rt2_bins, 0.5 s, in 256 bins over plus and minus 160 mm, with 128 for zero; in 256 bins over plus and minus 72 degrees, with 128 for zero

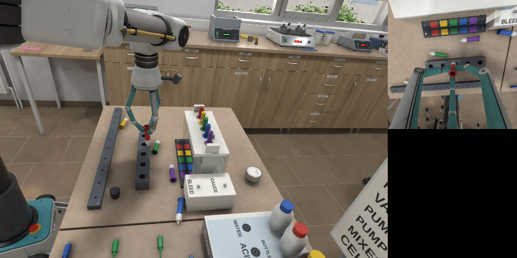R 536 -202 126, 0 1 -100, -76 -66 -1, 11, tips 0 -10 199, 10 6 199, -11 7 199. Base. Camera 409 -776 526, 37 75 -55, 92 -38 10

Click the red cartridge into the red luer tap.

0 211 132 190 132 128 74 255 128 128 128 128 128 128 128 128 128 128 128 128
